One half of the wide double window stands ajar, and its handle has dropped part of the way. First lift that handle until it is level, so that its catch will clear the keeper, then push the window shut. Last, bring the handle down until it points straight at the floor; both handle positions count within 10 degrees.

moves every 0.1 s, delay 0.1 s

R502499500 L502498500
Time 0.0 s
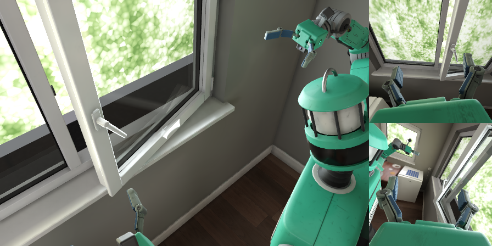C545 R565606434420507441441485579116e670650500 L460626321432507573569473567116e509680221

L499500503
L496503509498499498500
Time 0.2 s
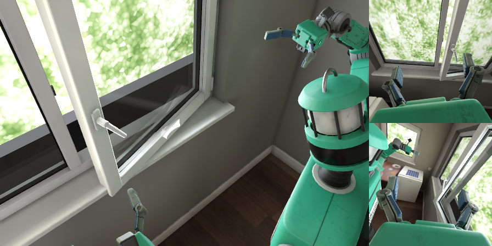C545 R566606434420507441441485579116e670650500 L460626321432507573569473567116e509680221

L490509519497497496500
L485514528496495495500
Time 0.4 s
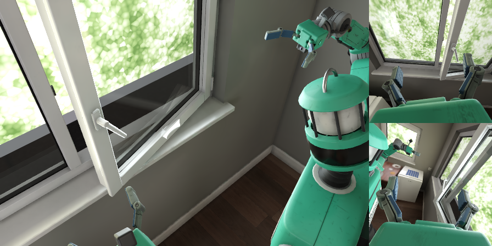C545 R566606434420507441441485579116e670650500 L458628323432510572568472568116e508679222

L482519539495493495500
L480523548494492494500
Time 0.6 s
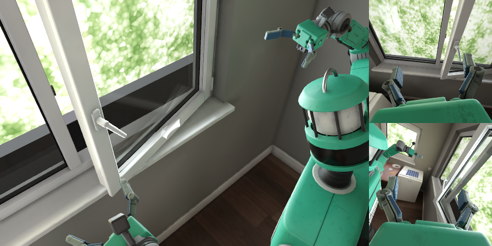C545 R565606434420507441441485579116e670650500 L454631330429515569564472571116e503676225

L482525553496491495500
L485526555498490497500
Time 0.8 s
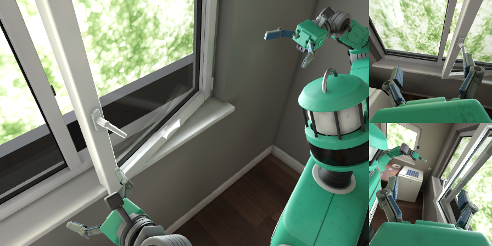C545 R565606434420507441441485579116e670650500 L450637341426521564558472576116e495670232

L492525557500491499500
L498524558502492500500e460487558
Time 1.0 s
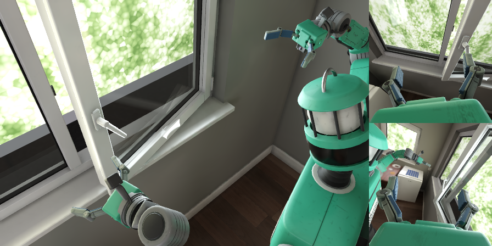C545 R565606434420507441441485579116e670650500 L446643353422523558552472581116e486665241

L505524558505493501500e463493562
L511523558508494502500e468496564
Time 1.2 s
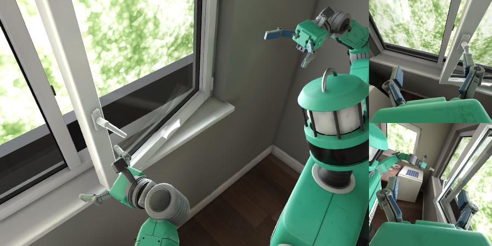C545 R566606434420507441441485579116e670650500 L446648366419522555548470583116e478661253

L518521556511496504500
L525521555513498504500
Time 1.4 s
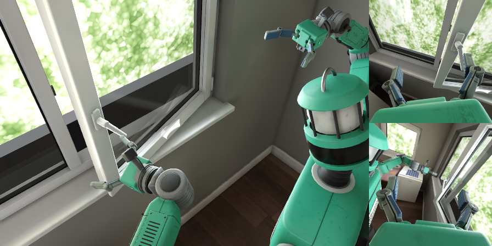C545 R565606434420507441441485579116e670650500 L449654378417517552545466583116e471660267

L529518548514500503500
L528514539513502502500
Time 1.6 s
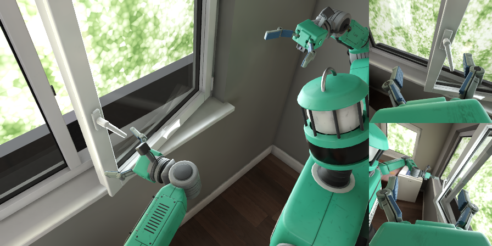C545 R566606434420507441441485579116e670650500 L454658390416510553545459579116e466661281

L523509527511502502500
L517506517508502501500
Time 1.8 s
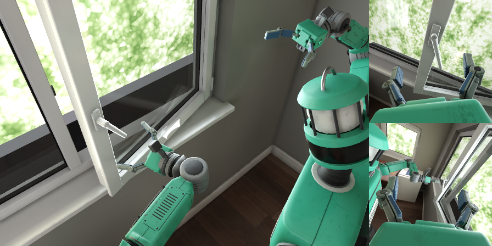C545 R566606435420507441441485579116e670650500 L460661398417504555547452574116e464663292

L511503508
hold
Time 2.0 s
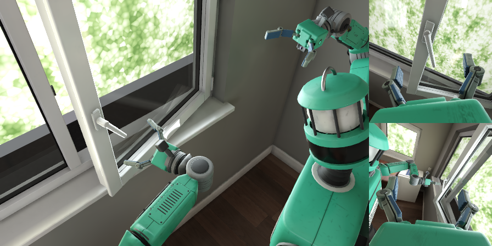C545 R566606435420507441441485579116e670650500 L463663402417500556548449571116e463665299

L501499498501500500500
hold
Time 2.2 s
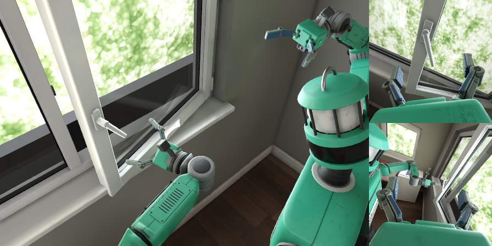C545 R566606434420507441441485579116e670650500 L464663402417500556548448571116e463665300

L500499498500500500460
L497501501500500500460
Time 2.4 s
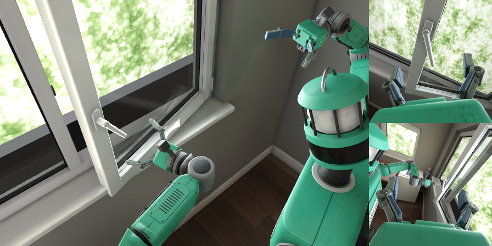C545 R566606434420507441441485579116e670650500 L464663402417500556548448571116e463665300

L493504506500500501460
L486508513499500501460
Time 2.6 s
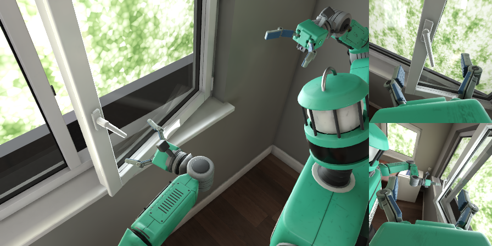C545 R566606434420507441441485579116e670650500 L463663403417500556548448571101e463666300

L479512519499500500466
L475513523
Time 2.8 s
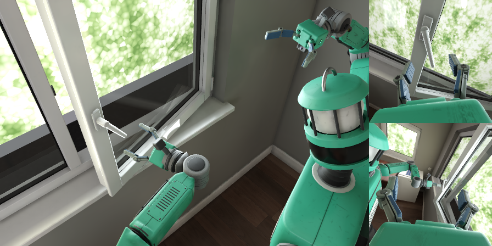C545 R566606434420507441441485579116e670650500 L459666406417500556548449571076e463667302

L473512524500501501500
L475509520
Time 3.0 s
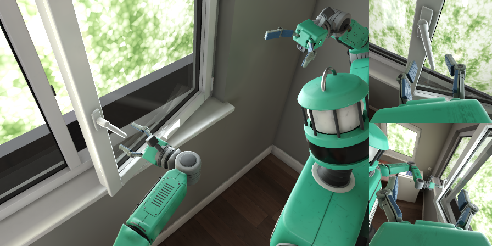C545 R566606434420507441441485579116e670650500 L454669412417500556548449572055e463668304

L479505515500501500460
L486502510500500500460
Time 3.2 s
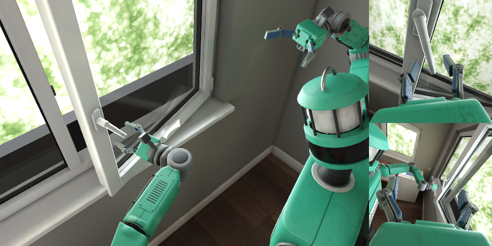C545 R566606434420507441441485579116e670650500 L448671417417500556549449571051e463670306

L491500505500500500460
L495499502500500500483
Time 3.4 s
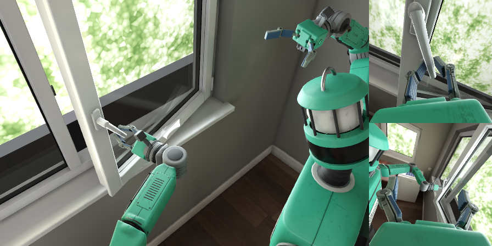C545 R566606434420507441441485579116e670650500 L445672419417500556548450572015e463670308

hold
hold
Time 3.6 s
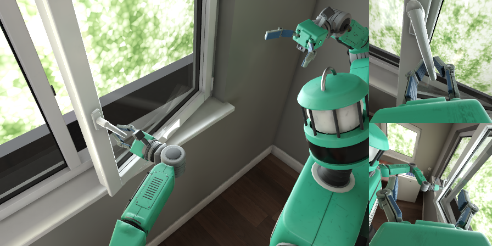C545 R566606434420507441441485579116e670650500 L444671420417500556548450572015e463671308

hold
L501498498
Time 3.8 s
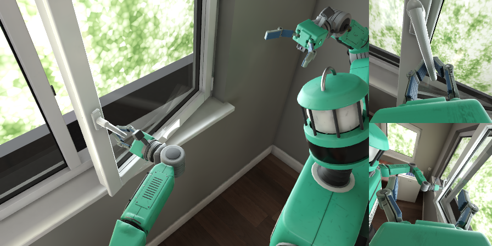C545 R566606434420507441441485579116e670650500 L444672420417500556548450572009e463671308

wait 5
L501497497
L502496497
hold
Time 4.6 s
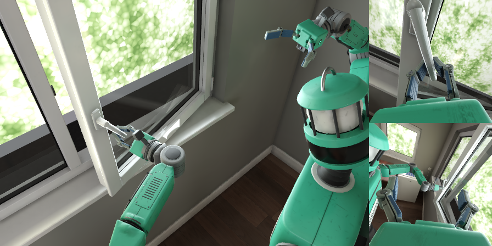C545 R566606434420507441441485579116e670650500 L444672420417500556548450572009e463671308

L501496497
L501496497
